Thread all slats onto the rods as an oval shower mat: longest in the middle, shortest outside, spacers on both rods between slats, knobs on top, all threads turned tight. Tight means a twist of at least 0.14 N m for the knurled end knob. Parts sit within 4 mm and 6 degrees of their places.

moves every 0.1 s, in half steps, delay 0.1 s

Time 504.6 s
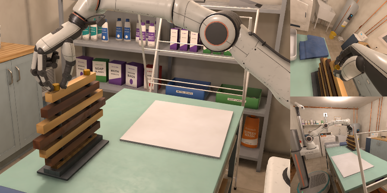C520 R431590518500600500408500460019t521547677i534587678m509588678r486557594l470556584e550540488

Rt500503499i500499500
R503498500500504500500t501507498i499498499m500498499r500500498l500500498
R503498500500516500500t501511497i499497498m500496498r500500496l500500496
R503496498498532501500t501508498m500497499r500500496l501501496
R503496498500546500500t501508498i499496499m499496499r500500496l501501496
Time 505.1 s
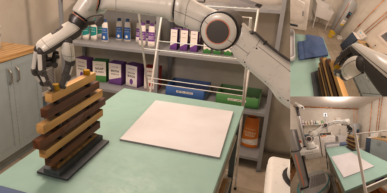C520 R431590518501600500406500465016t521549677i534585678m509587678r486557592l470556582e551537487

R503494498501556502500t502509498i499496499r500500496l501501497
R502494499501560502500t502510497i499495498m500495498r500500496l500501497
R502494499503558500500r500501496l500501497
R502494499503556500500i499494498r499501496l500501497
R502494499503554500500r499501496l500501497
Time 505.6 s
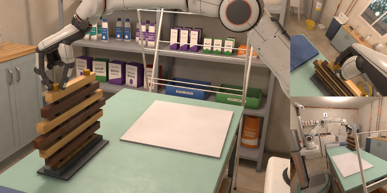C520 R431590518501600499401501516015t521549676i534585678m509586678r486557585l470558577e559524478

R502494499503554500500r500501497l500501497
R502494499503556500500
R502494499502564499500r500502498
R500494500503568498500
R500494500503574498500
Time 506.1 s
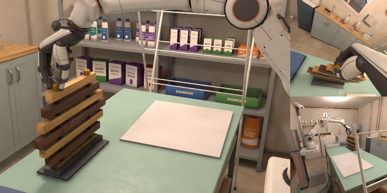C520 R431590517500600498424501565015t521549676i534585678m509586677r486559581l469559573e559523471

R500494500503572498500r499502499
R500494500503558498500
R503496500500540497500
R506494501500520497500
hold
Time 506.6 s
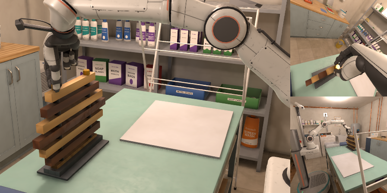C520 R430590517499600499472501596015t521549676i534584678m509586677r486561580l469559572e546535467

hold
hold
hold
hold
R504492505
R504490505
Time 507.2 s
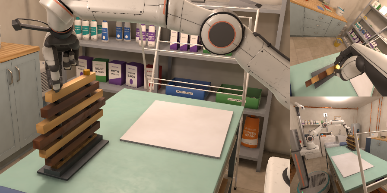C520 R430589517500600500474500597015t521549676i534584678m509586677r486561580l469559572e545537467

hold
hold
Rt503510498
Rt501505499i499498499m500498499
Rt499500500i500501500m500501500
Rt500499500
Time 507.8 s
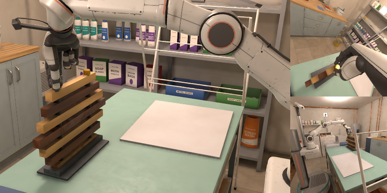C520 R430589518500600500474500597015t521548677i534585678m509586677r486561580l469559572e545537467

R504496502500496500500t500499499i500501500m500502500
R504500502500484500500t500499499i500502500m500503500
R504500502500470500500t500498499i500503500m500504500
R506498501500452500500m500502500
R506500501498434501500m500499500
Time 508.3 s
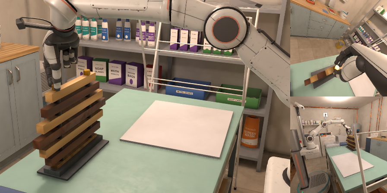C520 R430588518501600500463500593023t521544676i534588678m509590677r486561580l469559572e548533468

R506498501498430504500m500499500
R507498502498430504500i500501500r500500504l499500504
R506498501500434503500r501499506l499499505
R504498502498440504500t501499501i499501500r501498505l501496506
R503498500498442504500m500501501r500497508l501497506
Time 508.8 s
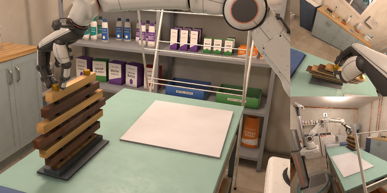C520 R431589518502600501415501552024t521544676i534590678m509589677r486561583l468559576e559523472

R503500500497442502500l501500504
R501500502497442502500r499498506l501501504
R501500502497440502500r500500503
R503500500496440501500r500500502
R503502500497440500500l500499501
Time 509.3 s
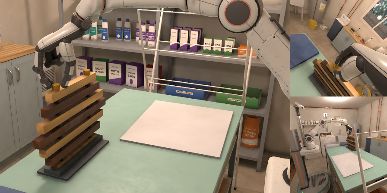C520 R431589518501600502400501499026t521543677i533590678m509590678r486557593l469556583e558527480

R502502499497450500500
R503502498496464501500
R505500496496480501500
Rl501500500
hold
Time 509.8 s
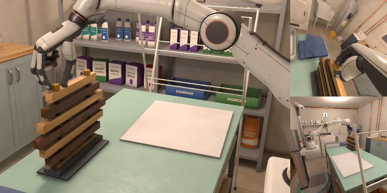C520 R431589518500600501408500460026t521543677i533590678m509590678r486557594l469556584e550539488

hold
R503500500
hold
Rt500506500i500495500m500495500
Rm500494500
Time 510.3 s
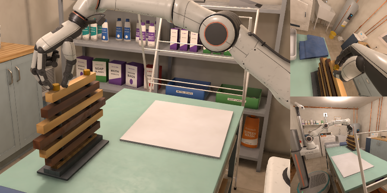C520 R431589518500600500408500460026t521543677i533590678m509590678r486557594l470556584e550540489

Rt500506500i500498500m500494500
Rt500501499i500501499m500497499
R503498500500502500500t500505498i500496499r500500499
Rt500509498i499494499m499496498r500500496l500500497
R502498499500508500500l501500496
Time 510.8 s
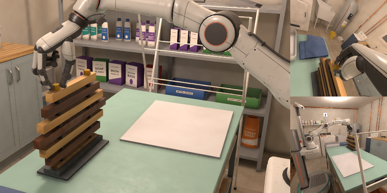C520 R431589518500600500408500460018t521547677i534588678m509585678r486557594l470556584e550540489

R503498498500520500500t501507498r500500496l501501496
R503498498500534500500t501508497r500500496l501501496
R503498498500550500500t502509497i499495498r500500496
R503498498501560502500t502510497i499494498m500496498r500501496l500501497
R503496498503560500500r500501496l500501497
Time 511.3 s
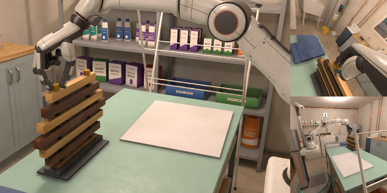C520 R431589518501600499401501485015t520549676i534587678m508584678r486557587l470557578e555531483

R502496499503556500500r500501496l500501497
R502496499503554500500r499501496l500501497
R503496498503554500500t503510498
R502496499503556500500r499502498l500501498
R502496499502560499500
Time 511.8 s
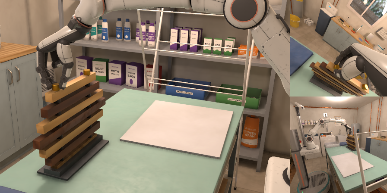C520 R431589518500600499408501539015t520549676i534587678m508584678r486558581l469559573e561522474

R500496500502564499500
R500498500503570498500r500502499
R500498500503572498500
R500498500503570498500
R502498499503552498500
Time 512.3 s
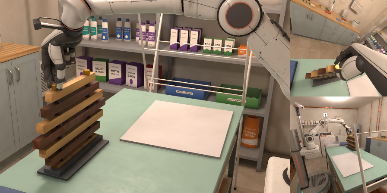C520 R431589518499600498449501586015t521549677i534587678m508584677r486561579l469559572e553527469

R502498499500534497500
R503498500500516497500
hold
hold
hold
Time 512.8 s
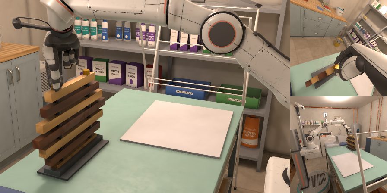C520 R430589518500600499475500597015t521549677i534587678m508584677r486561579l469559572e545536467

hold
hold
R503500500
hold
R503500500
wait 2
Rt502507498i499495498m500498499
R503500500500498500500t501502500i500499500m500499500
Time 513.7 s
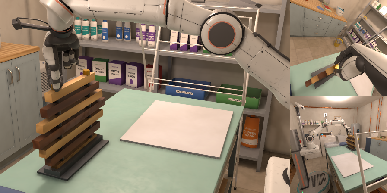C520 R430589518500600500475500597015t521549677i534587678m508584677r486561579l469559572e545537467

Rt500499500i500501500m500501500
R503500500500496500500t500499500i500502500m500502500
R503500500500486500500t500498500i500502500m500502500
R504498502501472502500t500498500i500503500m500503500
R505494504501452502500t500496500m500504500
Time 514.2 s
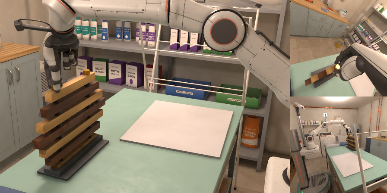C520 R430590518501600500466500594020t521546677i534589678m508586678r486561579l469559572e546535467

R504494502498434501500i500501500
R504496502500430503500m500501500
R505496504498430504500r500498506l501498505
R504494502498434504500t501500500i500499500m501500500r500498505
R502494503498436504500m500501500r500496506l501496505
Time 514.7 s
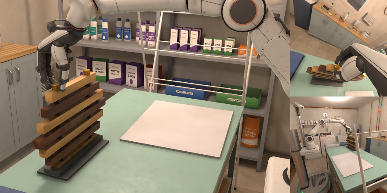C520 R431590518502600500418502558026t520543677i534591678m508589678r486560583l469558575e558524471

R503496500498440504500r500498507l501498506
R503496500498444504500r500499507
R501496502497444502500r500501505l500501504
R501498502497442502500r500500503l500500502
R504500502497440502500l500500502
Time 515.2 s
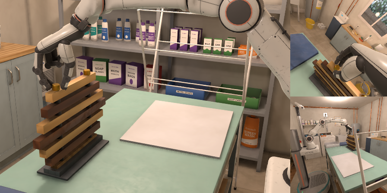C520 R431590518501600501400501505026t521543677i534590678m508590678r486558592l469556583e559525478

R504498502498438501500
R503498500497450500500l501500501
R503500500497466500500
R504498499497480500500
hold
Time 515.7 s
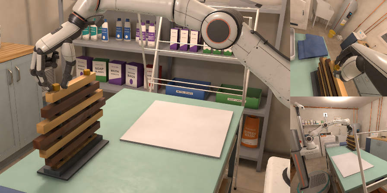C520 R431590518500600501408501461026t521543677i534590678m508590678r486557593l470555584e551538487

R504498499497500500500
hold
Rt500503500i500498500m501499501
Rt500506500i500495500m501496501
Rt500506500i500494500m500495500
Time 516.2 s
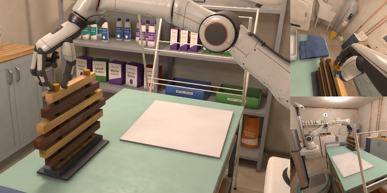C520 R431590518500600500409500459023t521544677i534589678m509590678r486557593l470555584e549540488

R503498500500502500500t500506500i500494500m500494500
Rt500503499i499499499m500498499
Rt500506498i499498499m500497499r500500499l500500499
R503500500500502500500t501510496i499496498m499496497r500500496l501500496
R502498499500514500500t501511496i499495498m499495497
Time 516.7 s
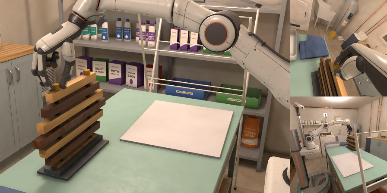C520 R431590518501600500408500460017t521548677i534586678m509587679r486557593l470555584e550540488

R502498499500528500500t501511497i499494498r500500496l501501496
R503496498501544502500i499495499r500500496l501501496
R503496498501556502500m500495499r500501496
R503496498501558502500r500501496l500501497
R503494500501558502500r500501496l500501497
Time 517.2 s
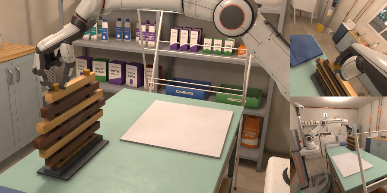C520 R431590518501600499400501497015t520549676i534585678m509587678r486557586l471556577e556529482

R503496500503556500500
R503496500503554500500r499501496l500501497
R500494500503556500500
R501496502502556499500
R501496502502560499500r500502499l500501499
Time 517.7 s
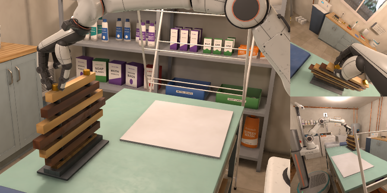C520 R431590518500600498413500549015t521549676i534585678m509586678r486558581l469558573e561522474

R501496502503568498500
R500496500503572498500
R500496500503574498500r499502499
R503496500503562498500
R503496500500542497500
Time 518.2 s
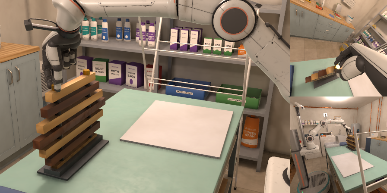C520 R430590518499600499461500592015t521549677i534585678m509586678r486561579l469559572e552529468

R506496501500524497500
hold
hold
hold
Rt502509497
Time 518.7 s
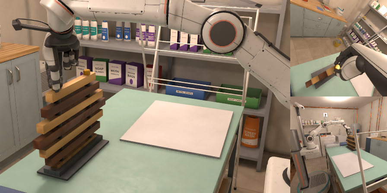C520 R430589517499600500475500597015t521549677i534585678m509586678r485561579l469559572e545536467

R502496503500498500500t501504499i499498499m500498499
Rt500499500i500501500m500501500
R504496502500496500500
R506498501500486500500t500499500i500502500m500502500
R504498502500470500500t500499500i500503500m500503500
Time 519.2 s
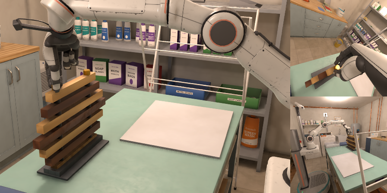C520 R430589518500600500472500596019t521546677i534586678m509587678r485561579l469559572e546536467

R504498502500450500500t500497500i500504500m500504500
R505498504498434501500t500497499
R507496502500430503500
R506496501500432503500t500499500r500499502l500499502
R503498500498434504500r501497509l500497508
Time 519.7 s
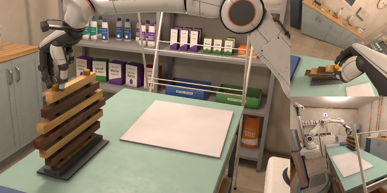C520 R431589518501600501427500568026t521543676i534590678m509591678r485561579l469559572e557524470

R502498503498438504500m500499500r501498506l500498505
R504498502497442502500t501500500r501496506l501498508
R503498500497442502500r500497505l502499506
R501500502497442502500l502499504
R503500500497440502500r499500503l501500502
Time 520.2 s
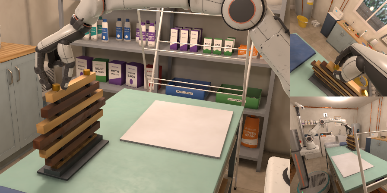C520 R431589518501600501401501516026t521542677i534590678m509590678r486556590l470555583e560524476

R503500500497440502500r500501502l500500501
R503500500498440501500r500501502
R502500499497450500500r500501502
R502502499496464501500
R504502499496480501500
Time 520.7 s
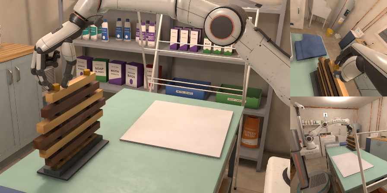C520 R430589518500600501406500465026t521542677i534590678m509590678r486557593l470555584e552535486

R504500499
hold
R503500498499500498500
hold
R503498500
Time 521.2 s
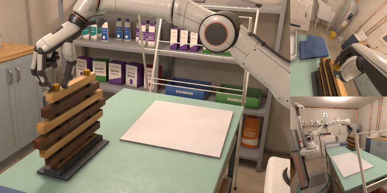C520 R431590518500600500409500459026t521542677i534590678m509590678r486557594l470555584e550540488

hold
Rt500502500i500498500m500498500
Rt500505500i500495500m500494500
R502498499500502500500i500494500
Rt500504500i500494500m500494500
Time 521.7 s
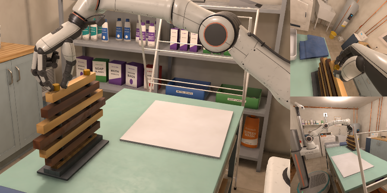C520 R431590518500600500409500460019t521546677i534587678m509586678r486557594l470555584e549541489

Rt500501499i499499499m500499499
Rt501505499i499498499m500498499r500500499l500500499
R503498500500502500500t501509498i499497499m500497498r500500496l501500496
R504496499500514500500t501510498i499495499m500495498l501501496
R504498499500528500500i499495498r500500496l501501496
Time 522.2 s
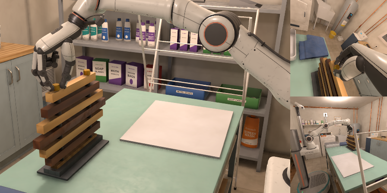C520 R430590518500600500407500462016t521547676i534585678m509585678r486557591l470556582e549540488

R503496498501544502500t501509497i499494498m500494498r500500496l501501496
R502496499501556502500r500500496
R503496498501560502500r500501496l500501497
R504494499501558502500r500501496l500501497
R503494498503556500500
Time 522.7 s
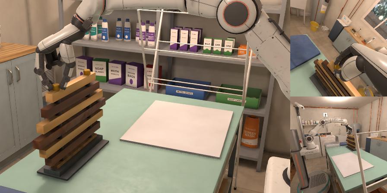C520 R431590518500600499400500508015t521547676i534585678m509584678r487557585l470557576e558526480

R502496499503554500500t502510498r499501497l500501497
R502494499503556500500
R502494499502558499500r499502498l500501498
R502496499502562499500
R500496500503566498500
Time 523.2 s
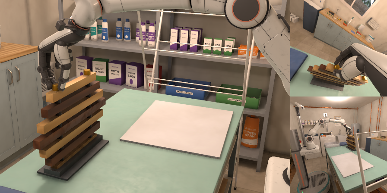C520 R431590518500600498419501559015t521547677i534585678m509584678r486559581l469559573e560522472

R500496500503572498500r500502499
R499496498503576498500
R502496499502562499500
R502496499502542499500
R503496498500522497500
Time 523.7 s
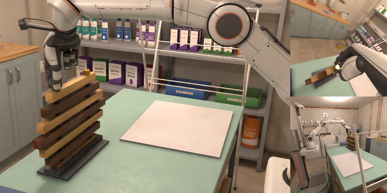C520 R430589518499600499469500595015t521547677i534585678m509584678r486561580l469559572e549532468

R503496500500508497500
hold
hold
hold
hold
hold
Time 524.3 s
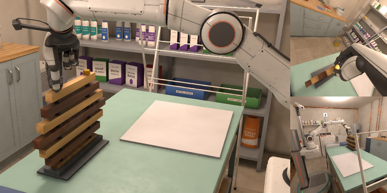C520 R430589518500600500475500597015t521547677i534585678m509584678r486561580l469559572e545537467

R503494500
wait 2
Rt501507498i499497499m500497498
Rt500502500i500499500m500499500
Rt500499500i500501500m500501500
R503496500500496500500t500499500i500501500m500501500
R503498500500484500500t500498500i500502500m500502500
R506498501500470500500t500498500i500503500m500502500
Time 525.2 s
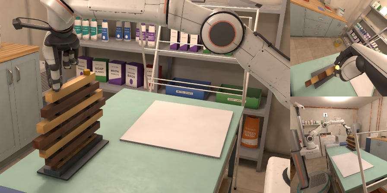C520 R430589518500600500472500596019t521545677i534586678m509586679r486561580l469559572e545536467

R506498501501452502500t500496500i500504500m500504500
R504498502500436503500t500498500m500504500r500499502l500499502
R506498501500428503500l500498505
R505496504500430503500r500497508l500498504
R504498502498434504500t501501500r500498506l501498507
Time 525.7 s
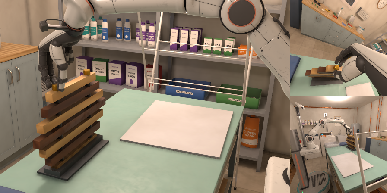C520 R431589517502600501426501567027t521542677i534590678m509591679r486560582l469557576e556524470

R504498502498440504500l501500505
R504498502497442502500m500499499r500500503l500500504
R504498502497442502500r500500503l500500502
R502500503497442502500r500500503l501500502
R503500500497442502500r500500503l501500502
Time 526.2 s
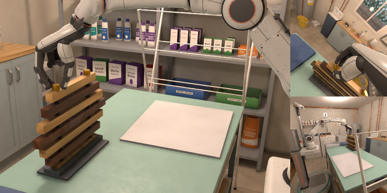C520 R431589518501600501401501516026t521543677i534590678m509590678r486558590l469556582e560523476

R503502500497440502500r500500503
R503500500497440500500l500499501
R503500500497450500500
R504502502496464501500
R504502499497480500500
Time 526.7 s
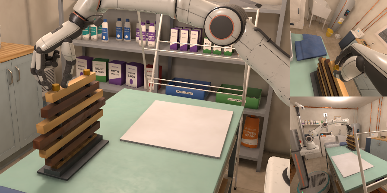C520 R430589518500600501407500464026t521543677i534590678m509590678r486558593l469555584e552535486

R504500499l501500500
hold
hold
hold
hold
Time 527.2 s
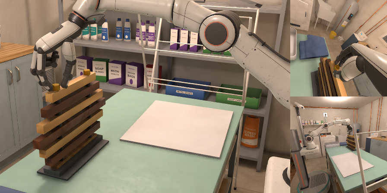C520 R431589518500600500409500459026t521543677i534590678m509590678r486558593l470556584e550540488

hold
R502502499
hold
R503500498
hold
hold
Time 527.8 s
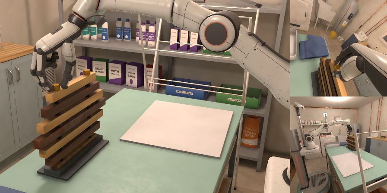C520 R431590518500600500409500460026t521543677i534590678m509590678r486558593l470556584e550540488

Rt500504500i500496500m500498500
R503498500500502500500t500506500i500494500m500495500
Rt500506500i500494500
Rt500501500i500494500m500495500
R503498500500502500500t500504498i499498499m500499499
R503498500500504500500t500508497i499497498m500498498r500500498l500500498
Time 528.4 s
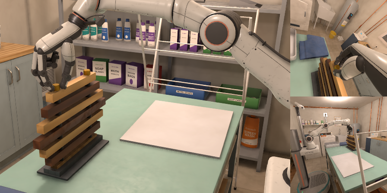C520 R431590518500600500408500460017t522546678i534585679m509586678r486558593l470556584e550540488

R503498500500516500500t501513496i499496498m500497498r500500496l501500496
R503496498498530501500t501511497r500500496
R503496498501546502500r500500496l501501496
R503496498501558502500r500500496l501501496
R503494498501560502500r500500496
